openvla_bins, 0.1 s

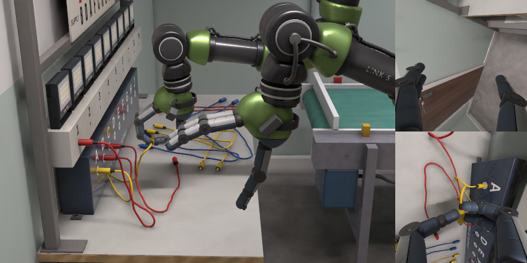R -106 28 1334, -49 80 34, -87 -42 -25, 4, tips 0 -11 126, 12 10 130, -12 10 131. L 19 59 897, -70 68 22, 71 64 29, 126, tips 0 75 145, 12 -74 147, -12 -74 147. Base. Camera 645, -2 -93 -37

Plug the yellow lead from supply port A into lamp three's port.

125 122 130 142 99 113 0 128 128 128 128 128 128 128 128 128 128 128 128 128 128 128 255 128 128 128 128 128 128 128 128 128 128 128 128
